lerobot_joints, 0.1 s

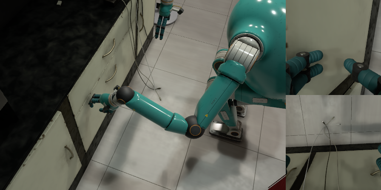R joints 135 44 -71 103 96 -96 0, 506 14 446, 0 0 -100, 0 100 0, 126, tips 0 -75 146, 12 74 147, -12 74 147. L joints 48 55 20 94 50 -71 1, 660 474 293, 62 -6 -78, -79 1 -62, 31, tips 0 24 145, 12 -23 147, -12 -23 147. Torso joints 93. Camera 263 1062 1363, 17 -55 -81, -94 -35 4
{"right_j1.pos": 135.2, "right_j2.pos": 43.8, "right_j3.pos": -71.1, "right_j4.pos": 103.4, "right_j5.pos": 95.9, "right_j6.pos": -96.3, "right_j7.pos": 0.0, "right_grip.pos": 100, "right_thumb_x.pos": 0.0, "right_thumb_y.pos": -74.9, "right_thumb_z.pos": 145.6, "right_index_x.pos": 11.5, "right_index_y.pos": 73.6, "right_index_z.pos": 146.7, "right_middle_x.pos": -11.5, "right_middle_y.pos": 73.6, "right_middle_z.pos": 146.7, "left_j1.pos": 48.0, "left_j2.pos": 54.5, "left_j3.pos": 20.1, "left_j4.pos": 94.4, "left_j5.pos": 50.2, "left_j6.pos": -71.2, "left_j7.pos": 0.8, "left_grip.pos": 24, "left_thumb_x.pos": 0.0, "left_thumb_y.pos": 24.4, "left_thumb_z.pos": 145.4, "left_index_x.pos": 11.5, "left_index_y.pos": -23.4, "left_index_z.pos": 146.6, "left_middle_x.pos": -11.5, "left_middle_y.pos": -23.2, "left_middle_z.pos": 146.9, "t1.pos": 93.4}

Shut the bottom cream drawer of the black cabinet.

{"right_j1.pos": 135.2, "right_j2.pos": 43.8, "right_j3.pos": -71.1, "right_j4.pos": 103.4, "right_j5.pos": 95.9, "right_j6.pos": -96.3, "right_j7.pos": 0.0, "right_grip.pos": 100, "right_thumb_x.pos": 0.0, "right_thumb_y.pos": -74.9, "right_thumb_z.pos": 145.6, "right_index_x.pos": 11.5, "right_index_y.pos": 73.6, "right_index_z.pos": 146.8, "right_middle_x.pos": -11.5, "right_middle_y.pos": 73.6, "right_middle_z.pos": 146.8, "left_j1.pos": 43.6, "left_j2.pos": 55.0, "left_j3.pos": 22.4, "left_j4.pos": 98.6, "left_j5.pos": 51.7, "left_j6.pos": -73.8, "left_j7.pos": 2.3, "left_grip.pos": 51, "left_thumb_x.pos": 0.0, "left_thumb_y.pos": 41.8, "left_thumb_z.pos": 145.3, "left_index_x.pos": 11.5, "left_index_y.pos": -40.7, "left_index_z.pos": 146.6, "left_middle_x.pos": -11.5, "left_middle_y.pos": -40.8, "left_middle_z.pos": 146.9, "t1.pos": 93.4}
